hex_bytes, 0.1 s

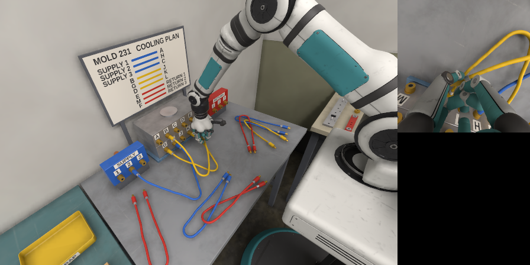R -26 609 689, 2 100 7, -95 5 -32, 13, tips 0 -11 148, -14 4 119, 8 14 149, -8 15 150, 20 7 91. Base. Camera 678, -6 63 77, 100 9 0

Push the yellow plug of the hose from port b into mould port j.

7FD8457E282F7D46AEFFF800800800800800800800800800800800800800800800800800800
